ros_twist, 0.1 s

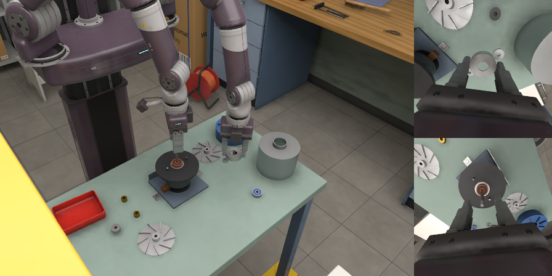R 390 12 184, -1 -1 -100, -90 45 1, 46. L 461 180 102, -1 0 -100, 71 71 -1, 51. Base. Camera 1041 -425 886, -57 49 -66, 64 77 2

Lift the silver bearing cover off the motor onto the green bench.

right_twist: {linear: {x: 0.000, y: -0.001, z: -0.160}, angular: {x: 0.02, y: -0.03, z: 0.23}}
right_gripper: {position: 0.046}
left_twist: {linear: {x: 0.003, y: 0.001, z: -0.199}, angular: {x: 0.00, y: 0.00, z: 0.00}}
left_gripper: {position: 0.041}
cmd_vel: {linear: {x: 0.000, y: 0.000}, angular: {z: 0.00}}
